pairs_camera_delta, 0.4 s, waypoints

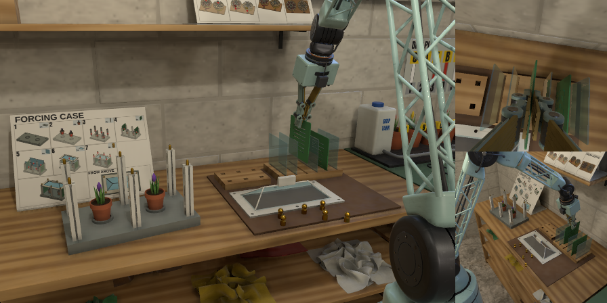R 263 -110 1398, -12 78 61, 94 -11 33, 2. Camera 550, 1 -95 -32

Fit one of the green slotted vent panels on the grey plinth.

position x=-32 y=-104 z=-58 rotation rx=-0.5 ry=-0.5 rz=-0.1 grip=-2
